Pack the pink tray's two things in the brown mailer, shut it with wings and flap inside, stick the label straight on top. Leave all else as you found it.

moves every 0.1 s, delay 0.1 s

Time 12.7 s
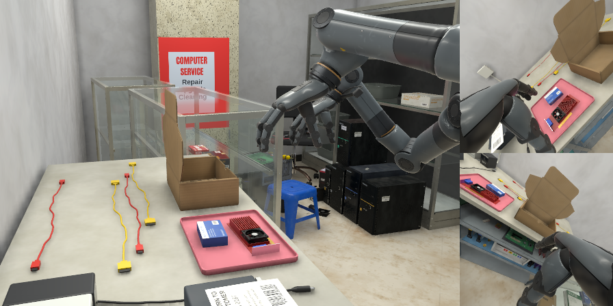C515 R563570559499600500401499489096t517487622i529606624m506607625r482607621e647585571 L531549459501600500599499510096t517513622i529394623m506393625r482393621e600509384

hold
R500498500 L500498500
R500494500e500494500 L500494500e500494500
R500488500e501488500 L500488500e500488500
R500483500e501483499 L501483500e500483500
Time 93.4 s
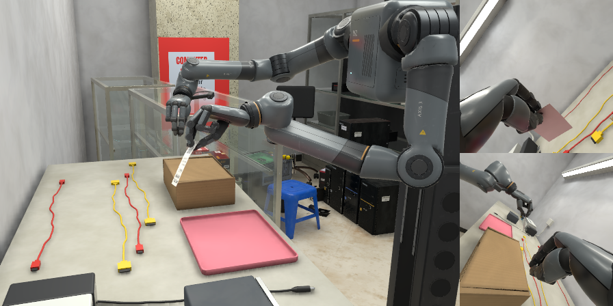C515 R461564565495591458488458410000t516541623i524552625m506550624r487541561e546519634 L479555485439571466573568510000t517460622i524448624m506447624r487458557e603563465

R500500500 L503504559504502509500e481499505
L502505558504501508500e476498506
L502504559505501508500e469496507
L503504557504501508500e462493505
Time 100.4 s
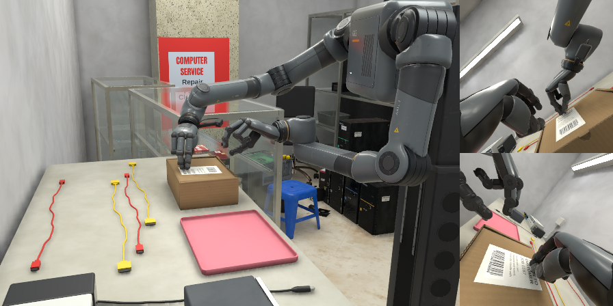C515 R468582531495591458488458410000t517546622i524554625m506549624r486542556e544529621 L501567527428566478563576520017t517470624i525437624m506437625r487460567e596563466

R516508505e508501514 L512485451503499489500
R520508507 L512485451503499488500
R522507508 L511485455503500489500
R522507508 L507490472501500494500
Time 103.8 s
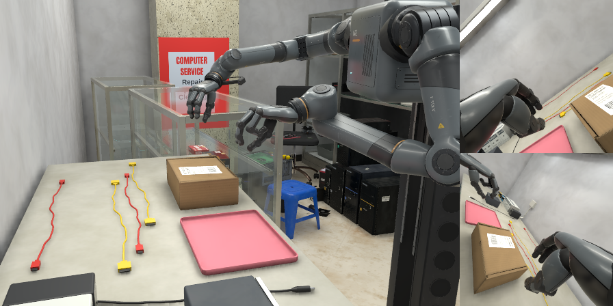C515 R475555586482594471451465420042t517518624i526576625m506576625r487540567e571501658 L510557498445582483578558525017t517470624i525437624m506437625r487460567e612557448

R499499504501501500500
hold
hold
hold
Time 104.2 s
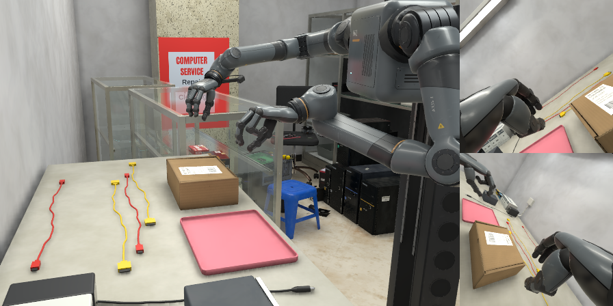C515 R474555588482594472449466421042t517518624i526576625m506576625r487540567e572499659 L510558498445582483578558525017t517470624i525437624m506437625r487460567e612557448

hold
hold
hold
hold
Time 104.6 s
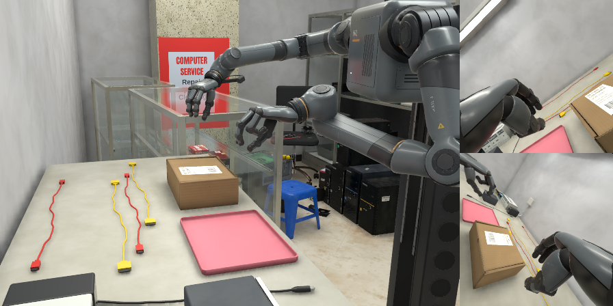C515 R474555588482594472450466421042t517518624i526576625m506576625r487540567e572499659 L510558498445582483578558525017t517470624i525437624m506437625r487460567e612557448

hold
hold
hold
hold
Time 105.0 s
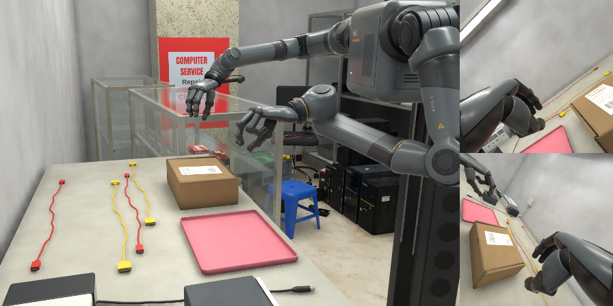C515 R474555588482594472450466421042t517518624i526576625m506576625r487540567e572499659 L510558498445582483578558525017t517470624i525437624m506437625r487460567e612557448

done
